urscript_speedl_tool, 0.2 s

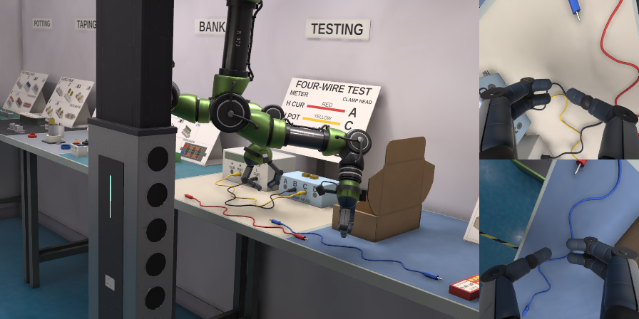R 298 483 1482, 0 99 10, 24 -10 96, 20, tips 0 -19 130, 12 18 131, -12 18 131. L 103 453 1815, 26 97 1, -95 26 -19, 20, tips 0 19 129, 12 -18 131, -12 -18 130. Base. Camera 528, 1 19 98, 100 -5 0

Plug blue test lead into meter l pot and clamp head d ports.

speedl(in_tool([-0.238, -0.125, -0.040, 0.03, -0.06, 0.64]), a=5) # right
rq_move(214) # right
set_thumb([0.000, 0.000, 0.000]) # right
set_index([0.000, 0.000, 0.000]) # right
set_middle([0.000, 0.000, 0.000]) # right
speedl(in_tool([0.146, -0.002, 0.012, -0.27, -0.12, -0.64]), a=5) # left
rq_move(214) # left
set_thumb([0.000, 0.000, 0.000]) # left
set_index([0.000, 0.000, 0.000]) # left
set_middle([0.000, 0.000, 0.000]) # left
set_base([0.000, 0.000, 0.00])
